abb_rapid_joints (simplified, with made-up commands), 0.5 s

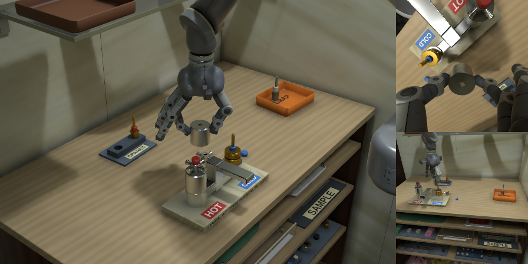R joints 6 52 2 91 -13 42 -59, 658 -55 153, 1 0 -100, 71 70 1, 44, tips 0 -35 175, 30 103 173, 0 33 178, -30 101 173. Torso joints 909. Camera -88 923 860, 53 -68 -51, -79 -61 0
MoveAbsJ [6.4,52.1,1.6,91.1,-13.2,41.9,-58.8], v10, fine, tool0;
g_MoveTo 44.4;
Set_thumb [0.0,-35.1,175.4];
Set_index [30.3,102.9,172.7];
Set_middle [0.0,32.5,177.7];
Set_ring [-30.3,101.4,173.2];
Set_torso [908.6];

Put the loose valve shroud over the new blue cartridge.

MoveAbsJ [11.1,40.3,1.8,105.7,-12.4,39.2,-62.3], v200, fine, tool0;
g_MoveTo 29.4;
Set_thumb [0.0,-19.3,171.6];
Set_index [30.3,94.1,175.8];
Set_middle [0.0,8.5,170.7];
Set_ring [-30.3,94.0,176.3];
